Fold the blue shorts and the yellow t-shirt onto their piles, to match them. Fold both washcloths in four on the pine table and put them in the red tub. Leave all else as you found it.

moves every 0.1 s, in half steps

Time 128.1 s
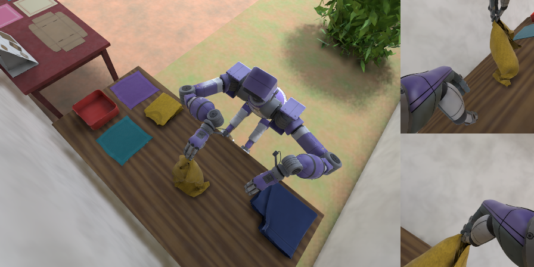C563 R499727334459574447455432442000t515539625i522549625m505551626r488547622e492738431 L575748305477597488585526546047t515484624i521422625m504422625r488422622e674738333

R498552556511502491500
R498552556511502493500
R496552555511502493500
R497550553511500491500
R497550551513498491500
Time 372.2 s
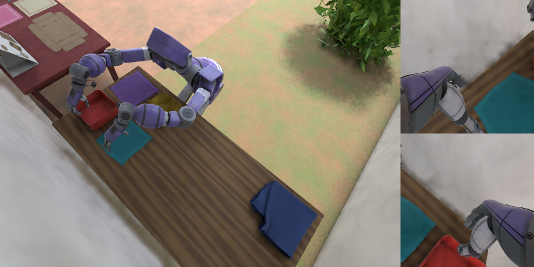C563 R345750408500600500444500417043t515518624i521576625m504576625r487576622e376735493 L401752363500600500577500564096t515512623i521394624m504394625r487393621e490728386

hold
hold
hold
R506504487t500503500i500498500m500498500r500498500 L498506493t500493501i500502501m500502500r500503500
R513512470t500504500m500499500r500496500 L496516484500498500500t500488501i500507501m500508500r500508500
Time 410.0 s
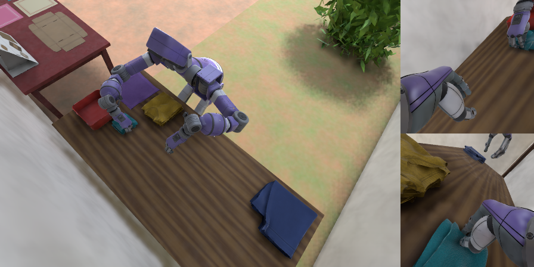C563 R401793403500600500575500434004t515531624i521550626m502549626r487547622e380763487 L476758359500600500588500548031t515476624i521430626m504430625r488430621e563740390

R497510503
R497510503
hold
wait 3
R495502503
R493494504
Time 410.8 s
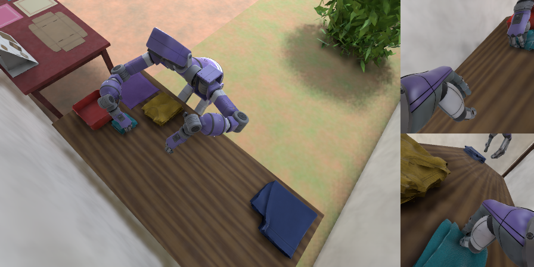C563 R400792403500600500575500434004t515531624i521550626m502549626r487547622e380763487 L476758359500600500588500548031t515476624i521430626m504430625r488430621e563740390

R492484506
R491474508500502500500
R491470510
R489470509
R487472509
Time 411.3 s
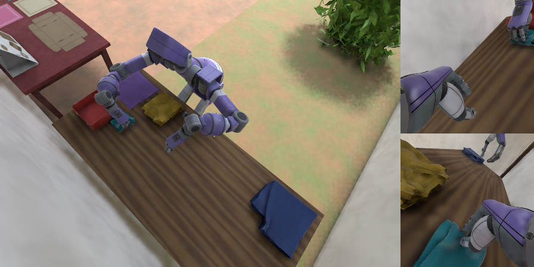C563 R397785406500600500574500433003t515531624i521550626m502548626r487547622e379760489 L476758359500600500588500548031t515476624i521430626m504430625r488430621e563740390

R489474509
R491478510
R494484507
hold
R498498501
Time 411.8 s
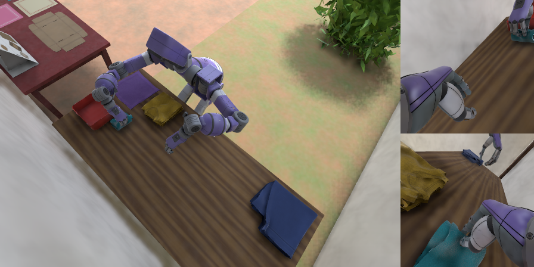C563 R396781407500600500574500433003t515531624i521550626m502548626r487547622e378758490 L476758359500600500588500548031t515476624i521430626m504430625r488430621e563740390

hold
R500500500
hold
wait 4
R494488505502502501500 L496498507500502500500
R488472511504504501500 L489498516500504500500
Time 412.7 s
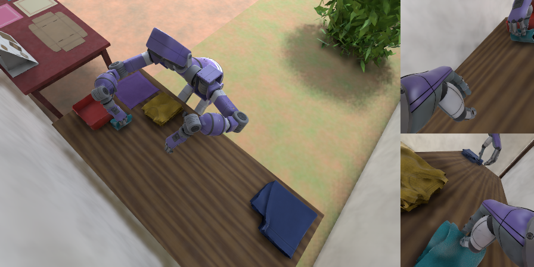C563 R395779408500600501574501433003t515531624i521550626m502548626r487547622e378757490 L475758360500600500588500547031t515476624i521430626m504430625r488430621e563740390

R483456516503506503500 L484496526499506502500
R480448517503510503500 L480494532499506504500
R483442516505512504500 L477494535497506503500
R483440514505514504500e494456505 L475494536497508503500
R486436511505520504500t505535485 L472494540499510504500
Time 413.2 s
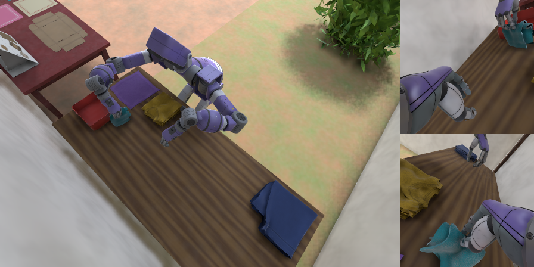C563 R390764412497600505566506425003t514531624i521550625m502548626r487547622e376749491 L469756369497600498591504541031t515476624i521430626m504430625r488430621e561740389

R489432509507524504500 L472494540499510504500
R490430505507526506500 L471494541499510504500
R491432503507526506500 L470492543499510504500
R490442505505526504500 L472492540501510504500e486492492
R487448509505526504500 L472494538499510504500e484490491
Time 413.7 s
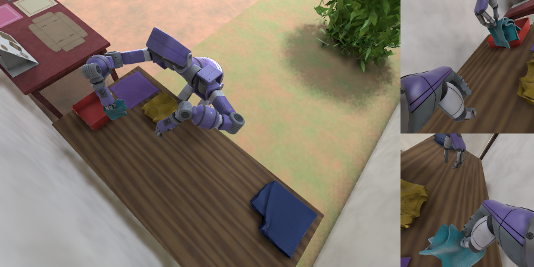C563 R387747414495599512545513412003t513530624i521549625m502549626r487547622e377736490 L461754380493600498594507532031t515476624i521430626m504430625r488430621e556738387

R482456511505530504500 L473494536499508504500e484494491
R480462513506532502500 L473494534499508504500e482496490
R475464515506532502500 L474494532500508506500
R472468517504532501500 L476494532500508506500
R471472521504532501500 L476494531499506504500
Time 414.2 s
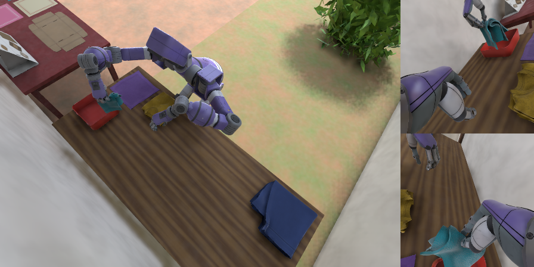C563 R381737419498598517517517403003t512530624i521549625m502549626r487547622e377728492 L454753389488599497596512525031t515476624i521430626m504430625r488430621e551737385

R468474522504530501500 L477496529499506504500
R465480521504532501500t507536485 L477496527499508504500
R464486523506532502500 L479496523499508504500
R464492523504532501500 L481496522499506504500
R464496523504532501500 L484496520501506504500
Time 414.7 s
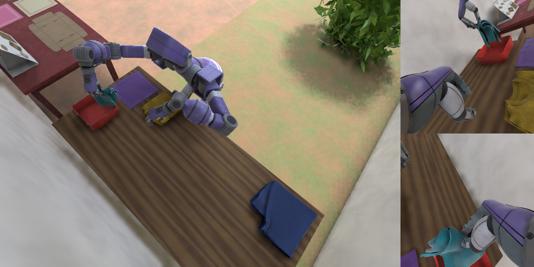C563 R371732425503598521488521403003t510530624i521548625m502549626r487547622e377725496 L448751396485599497597515519031t515476624i521430626m504430625r488430621e546736383

R464500523504532499500 L484496520501506504500
R464502523502532499500e496494522 L484498518499504502500
R462504522502532501500e495494524 L485498516499504502500e487492494
R462502524502532501500 L487498517499506502500e490490497
R462506524502532499500 L487496515499504504500
